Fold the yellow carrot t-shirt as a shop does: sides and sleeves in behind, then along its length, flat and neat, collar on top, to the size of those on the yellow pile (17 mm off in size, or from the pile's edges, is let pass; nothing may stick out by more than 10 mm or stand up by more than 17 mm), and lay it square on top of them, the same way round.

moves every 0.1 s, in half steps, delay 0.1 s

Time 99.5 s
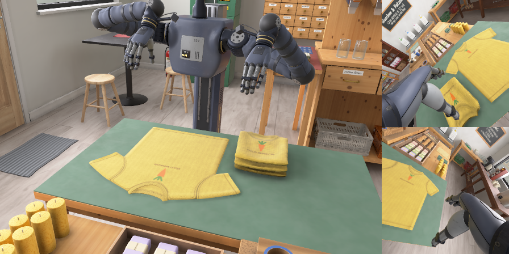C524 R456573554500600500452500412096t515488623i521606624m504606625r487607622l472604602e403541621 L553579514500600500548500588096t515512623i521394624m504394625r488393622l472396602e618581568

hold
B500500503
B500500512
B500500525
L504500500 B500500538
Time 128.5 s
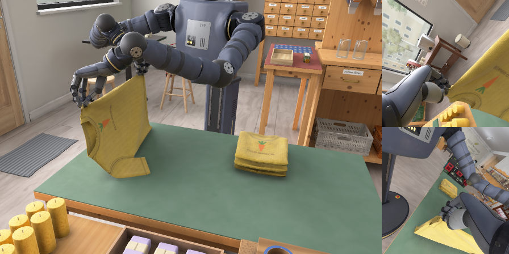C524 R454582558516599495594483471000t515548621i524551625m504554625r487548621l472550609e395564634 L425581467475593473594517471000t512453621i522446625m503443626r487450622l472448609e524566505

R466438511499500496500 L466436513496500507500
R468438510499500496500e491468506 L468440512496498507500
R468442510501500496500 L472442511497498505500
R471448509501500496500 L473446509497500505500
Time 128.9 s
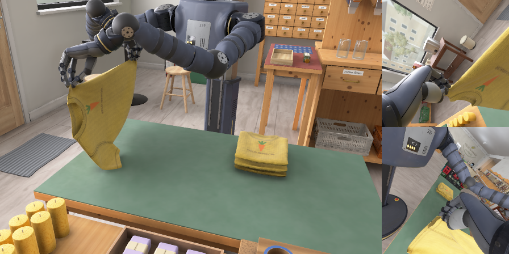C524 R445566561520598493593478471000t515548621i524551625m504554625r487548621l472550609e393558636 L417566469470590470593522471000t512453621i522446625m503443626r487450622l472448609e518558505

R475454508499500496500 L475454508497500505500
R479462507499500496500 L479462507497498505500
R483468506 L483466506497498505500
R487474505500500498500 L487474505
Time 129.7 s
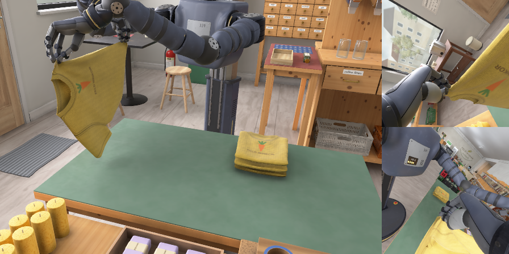C524 R437551564524597492592475471000t515548621i524551625m504554625r487548621l472550609e392552636 L409551472465588467592526471000t512452621i522446625m503443626r487450622l472448609e511548508

L500498500
hold
R500500500500500498500
hold
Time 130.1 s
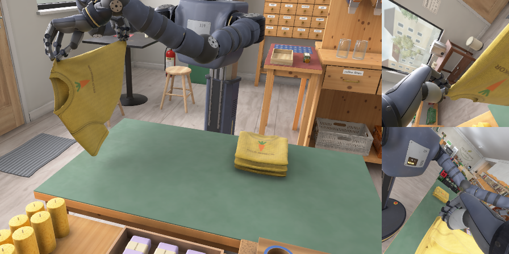C524 R437550564524597493592475471000t515548621i524551625m504554625r487548621l472550609e392552636 L408550472465588467592526471000t512452621i522446625m503443626r487450622l472448609e511548508

hold
hold
hold
hold
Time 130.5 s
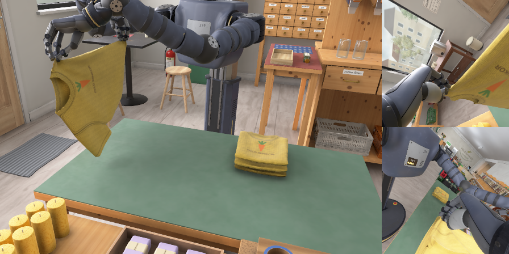C524 R436550564525597492592474471000t515548621i524551625m504554625r487548621l472550609e392552636 L408550472465588467592526471000t512452621i522446625m503443626r487450622l472448609e511548508

hold
hold
hold
hold
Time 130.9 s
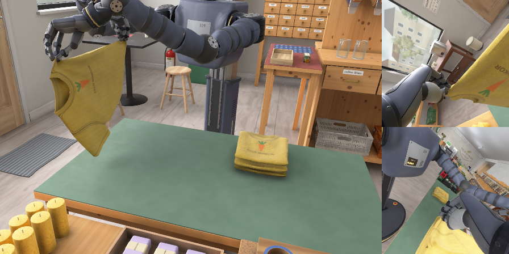C524 R436550564525597492592474471000t515548621i524551625m504554625r487548621l472550609e392552636 L408550472465588467592526471000t512452621i522446625m503443626r487450622l472448609e511548508

hold
R510506499500500502500 L508506498
R518514497 L515514496
R524518496500500502500 L523520494
R527520493500500502500 L527520493
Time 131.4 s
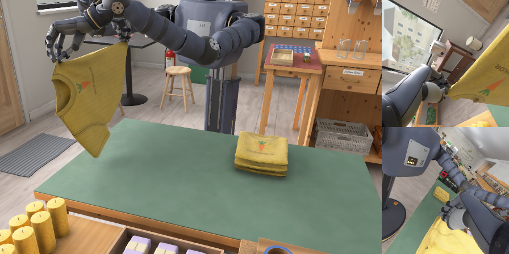C524 R438551564524597493592475472000t515548621i524551625m504554625r487548621l472550609e392553636 L409551472465588467592526471000t512452621i522446625m503443626r487450622l472448609e513550507

R531522492500500502500 L530522490
R535524491501500504500 L532524490
R539528490e502504491 L538528488502500500500
R542530487500500502500 L542530487
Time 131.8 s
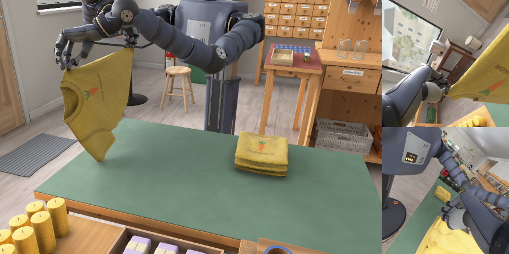C524 R444556562523597493593476471000t515548621i524551625m504554625r487548621l472550609e392555634 L415556470465588467592526471000t512452621i522446625m503443626r487450622l472448609e519556505

R544528487500500502500 L544530487
R544530487501500504500 L544530485502502500500
R544530487501502504500 L544530485
R544532487501502504500 L542532487504500501500
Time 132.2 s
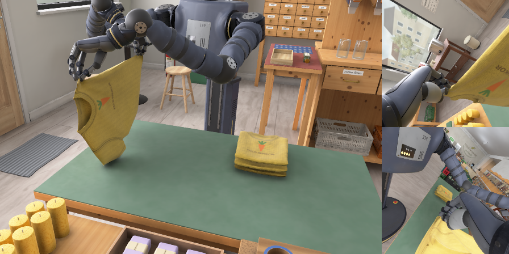C524 R453562559520598494593479471000t515548621i524551625m504554625r487548621l472550609e393556630 L424562468465588467592526472000t512452621i522446625m503443626r487450622l472448609e527563502

R544532487501500504500 L544534487504500501500
R546534486501500506500 L545534484
R546534486501500506500 L545534484502502501500
R546534486501500504500 L546534486504502501500
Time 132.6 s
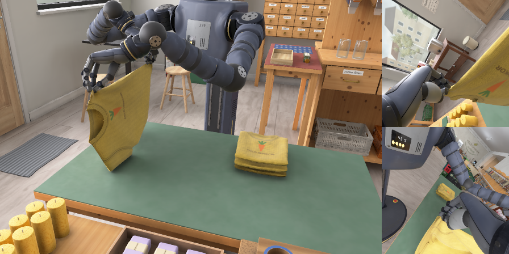C524 R462570556517598495594482471000t515548621i524551625m504554625r487548621l472550609e395559624 L434570465465589470592527472000t512452621i522446625m503443626r487450622l472448609e536570501

R546534486501500504500 L546534486
R546534488501500506500 L544534487502500501500
R545534489500500506500 L542534487504500501500
R542532487499500504500 L542534485
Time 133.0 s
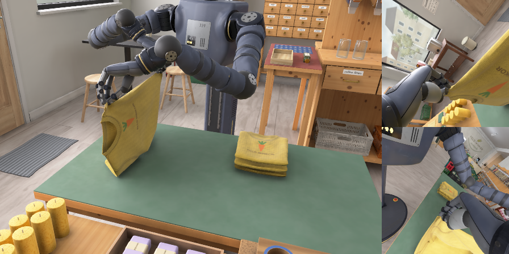C524 R473578553512599497595487471000t515548621i524551625m504554625r487548621l472550609e398562617 L445578461464589472591529471000t512453621i522446625m503443626r487450622l472448609e545576501

R540532488501500504500e513506472 L540534486502502500500
R538532488501500504500 L536532489504502501500
R536532489501500504500 L536532489
R536532489 L536532489502500500500
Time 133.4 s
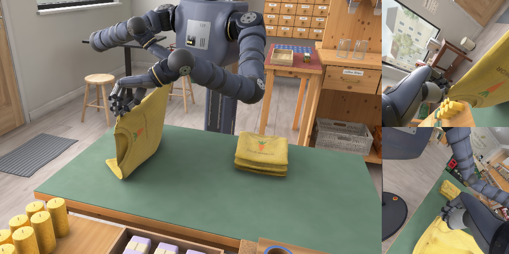C524 R482586550509600498595491471000t515548621i524551625m504554625r487548621l472550609e402563610 L454585458463589475591530471000t512453621i522446625m503443626r487450622l472448609e552580502

R537532491500500502500 L538532488502500500500
R537532491501500504500 L536532489504500499500
R536530489501500504500 L534532489504502499500
R534530489499500504500 L532532490
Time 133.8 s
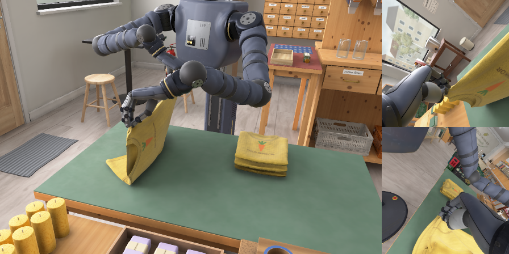C524 R490593548506600499595493471000t515548621i524551625m504554625r487548621l472550609e406567604 L462593456463590477591530472000t512453621i522446625m503443626r487450622l472448609e558583504

R533530492499502504500 L532532490502500501500
R529528493 L530528490504500501500
R517518496500500502500 L517516494
R506506499 L506506499
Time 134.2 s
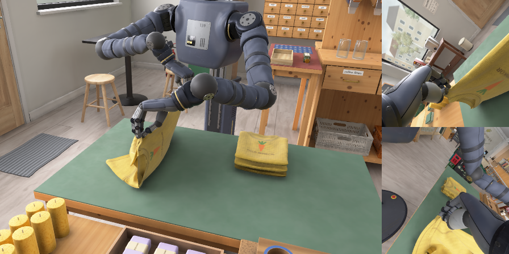C524 R497599546504600499595496470000t515548621i524551625m504554625r487548621l472550609e411569599 L469599454462590479591531472000t512453621i522446625m503443626r487450622l472448609e563585505

hold
hold
hold
hold
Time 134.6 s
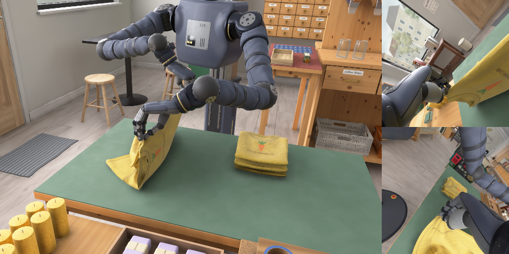C524 R498600545503600499595497470000t515548621i524551625m504554625r487548621l472550609e412570598 L469600454463590480591531472000t512453621i522446625m503443626r487450622l472448609e563585505

hold
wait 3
R504502499 L502502500
R517516496500500502500 L517516494
R532532490501500504500 L532532490502500500500
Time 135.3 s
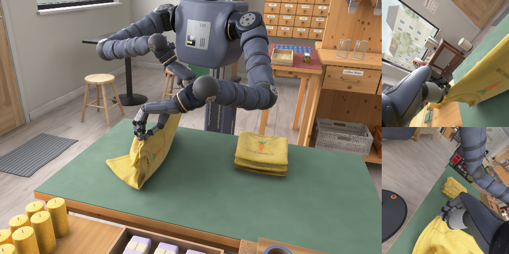C524 R498600545503600499595497470000t515548621i524551625m504554625r487548621l472550609e412570598 L470600454463590480591531472000t512453621i522446625m503443626r487450622l472448609e563585505

R540538488501500504500 L540538488502502501500e528506505
R542536487501500504500 L540538486502502501500
R539536490501500504500 L538538488504500501500
R535536491501500504500 L536534489
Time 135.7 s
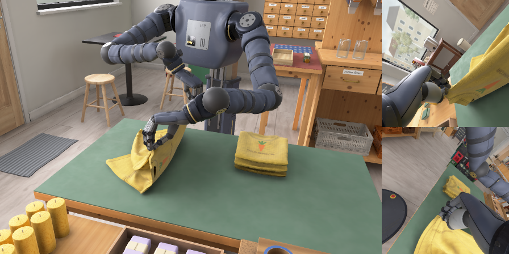C524 R506608543500600500596500470000t515548621i524551625m504554625r487548621l472550609e418573593 L477608451462591481590532472000t512453621i522446625m503443626r487450622l472448609e568587507

R532534490501500504500 L534534489502500501500
R532534490501500504500 L532534490502502501500
R532532490501500504500 L530534490504502499500
R531532492499500504500 L529532491
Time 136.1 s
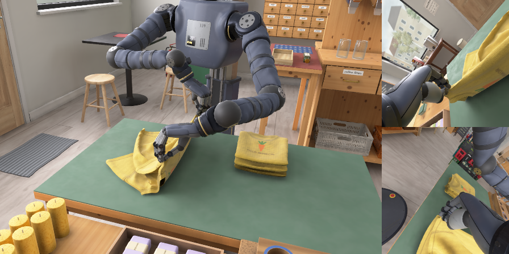C524 R513615541497600501595503470000t515548621i524551625m504554625r487548621l472550609e425576588 L485616449461591483590534472000t512453621i522446625m503443626r487450622l472448609e572589508

R529530493499500504500 L527530491502500501500
R525530494 L527528491
R525528492500500502500 L525528494502500501500
R525528494500500502500 L525528494504502501500
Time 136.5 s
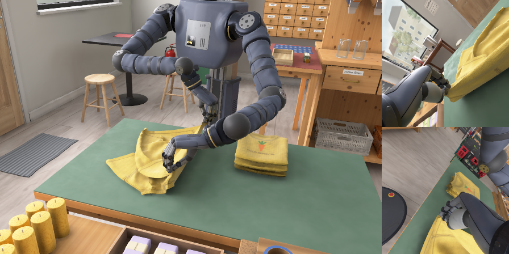C524 R519622539494600502595506471000t515548621i524552625m504554625r487548621l472550609e431579585 L491622447460591485590535472000t512453621i522446625m503443626r487450622l472448609e573590509

R525528494500500502500 L523528492
R523528492500500502500 L522526490502500500500
R521528493 L521526495502500500500
R521526495500500502500e520502491 L521526495502500501500
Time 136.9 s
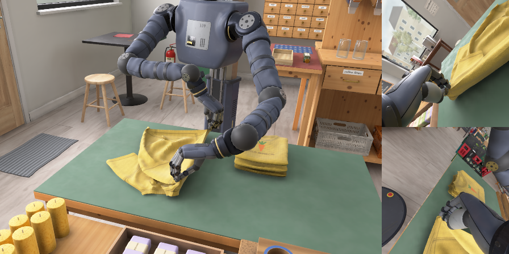C524 R525629537493600503595508471000t515548621i524552625m504554625r487548621l472550609e437581583 L496628445460591488589536472000t512453621i522446625m503443626r487450622l472448609e573590510

R519524495e523504492 L519526493
R517524494499500502500e525518500 L517524494502502500500
R517524496499500502500e528528505 L515522494502502500500
R516520498500500502500e526524506 L514520497502500501500
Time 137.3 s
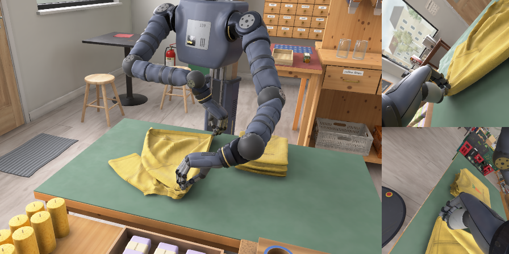C524 R529634536491600503595509471000t515549621i524552625m504554625r487548621l472550609e443583582 L500634444459591490589537472000t512453621i522446625m503443626r487450622l472448609e572590510

R508512498 L510512498
hold
hold
R500500502
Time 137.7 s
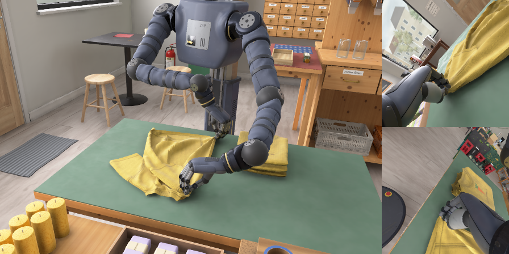C524 R531637535490599503595510471000t515549621i524552625m504554625r487548621l472550609e446586582 L502637443459591491589538473000t512453621i522446625m503443626r487450622l472448609e571590509

hold
hold
hold
R502500500
Rt503519490i496486493m501492496r500502500l500501500
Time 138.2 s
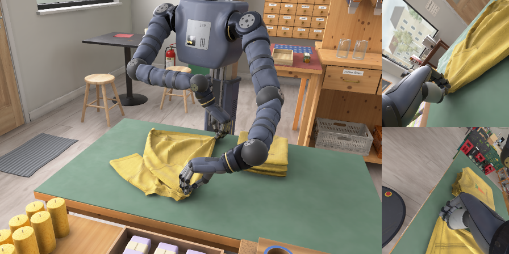C524 R531637535490599503595510471000t515549621i524552625m504554625r487548621l472550609e446586582 L502637443459591491589537473000t512453621i522446625m503443626r487450622l472448609e571590509

R502500500t501503498i497496497m500499498r500507501l499505500
R502500500t500488503i497507500m500505500r500508500l500510500
Rt500485503i498508500m500505500r500508500
Rt501484503i498507500m501504500r500507500l500506500
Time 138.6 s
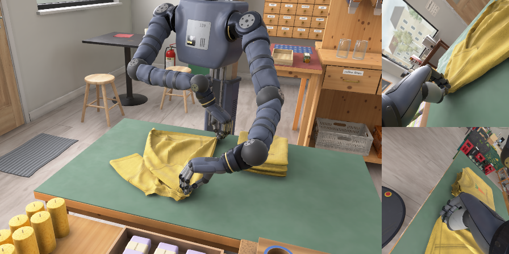C524 R531637535490599503595510471000t514542623i522556625m504557625r487555622l472557609e447586582 L502637443459591491589537473000t512453621i522446625m503443626r487450622l472448609e571590509

Rt501492501i499503500m500502500l501504500
Rt500496500i500503500m500503500r500505500l501505500
Rt500499500
Rt500497500i500504500m500505500r500505500l500505500
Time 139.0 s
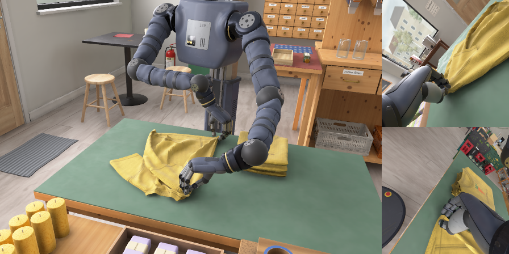C524 R531637535490599503595510471015t515531624i521562625m504561625r487562622l473564609e447586582 L502637443459591491589537473000t512453621i522446625m503443626r487450622l472448609e571590509

hold
hold
hold
Rt500497500i500502500m500502500r500502500l500502500
R500494502500500498500
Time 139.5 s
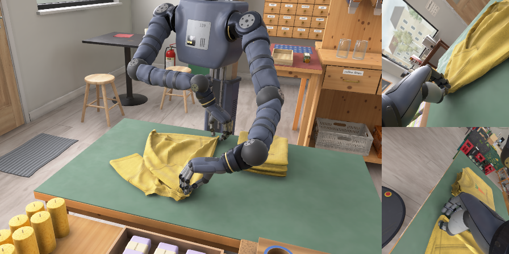C524 R531637535490599503595510471022t515529624i521565625m504566625r487566622l472568609e447586582 L502637443459591491589537473000t512453621i522446625m503443626r487450622l472448609e571590509

R501488504499500496500t500496500i500504500m500503500r500504500l500504500
R499482504499500496500
R500476506499500496500t500496500i500504500m500504500r500504500l500504500
R498472507499500496500
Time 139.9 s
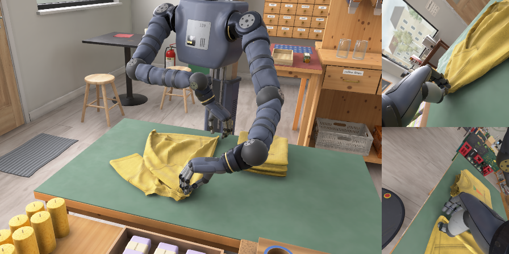C524 R531634536493600503595508471029t515525624i521569625m504569625r487570622l472572609e445586583 L502637443459591491589537473000t512453621i522446625m503443626r487450622l472448609e571590509

R496472507497500497500l500502500
R493474506497500497500
R491476506499500496500t500499500i500501500m500501500r500501500l500501500
R486478508
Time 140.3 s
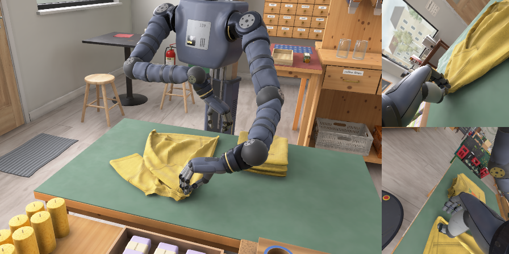C524 R531629537495600501595505471034t515522624i521571625m504572625r487572622l472574609e442585583 L502637443459591491589537473000t512453621i522446625m503443626r487450622l472448609e571590509

R480478509500500498500t500498500i500502500m500501500r500501500l500501500
R474478511499500496500l500501500
R470476512m500501500r500501500l500502500
R466476513500500498500l500501500
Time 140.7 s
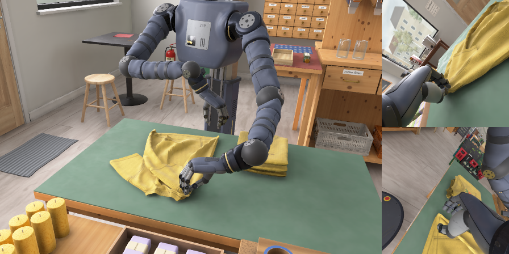C524 R526624539498600500596502470037t515520624i521573625m504573625r487573622l472575609e437584585 L502637443459591491589538473000t512453621i522446625m503443626r487450622l472448609e571590509

R462478514500500498500t500499500i500501500m500501500r500502500l500501500
R458478515m500501500r500501500
R458478515501500498500
R474486511501500498500
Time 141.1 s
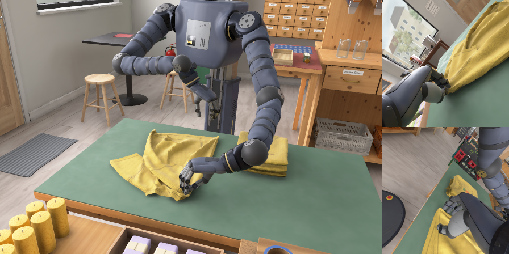C524 R519619542499600500596501470039t515520624i521574625m504574625r487575622l472576609e430582589 L502637443459591491589538473000t512453621i522446625m503443626r487450622l472448609e571590509

hold
hold
hold
hold
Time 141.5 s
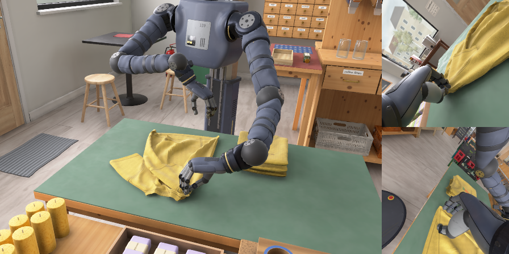C524 R515618543500600500596500470039t514520624i521574625m504574625r487575622l472576609e427582591 L502637443459591491589537473000t512453621i522447625m503443626r487450622l472448609e571590509

R499518488500492500500t501501500r500499500
R498534476500484498500t501505500i500498500m500499500l500499500
R499540471500482498500t500501500r500499500
R499538473500482498500t500505500i500498500m500498500r500498500l500498500
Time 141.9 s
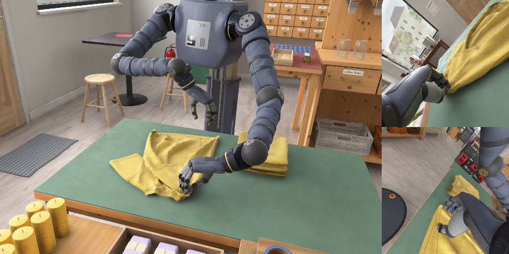C524 R515622540501600500597499478036t515522624i521573625m504574625r487574622l472576609e428583590 L502637443459591491589537473000t512453621i522447625m503443626r487450622l472448609e571590509

R498534478500482498500t500499500
R497532480500482498500t500504500i500498500l500498500
R498528484500482498500t500499500i500499500m500499500r500499500
R498526486500482498500t500504500i500499500r500499500
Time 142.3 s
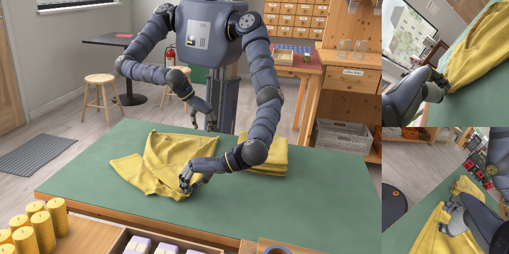C524 R515630535502600500600498491032t515524624i521571625m504572625r487572622l472574609e432584588 L502637443459591491589537473000t512453621i522447625m503443626r487450622l472448609e571590509

R499524490500482498500t500499500m500498500
R500520494500484498500t500504499i500499500m500499500
R499518496498490500500t500498500
R500516498
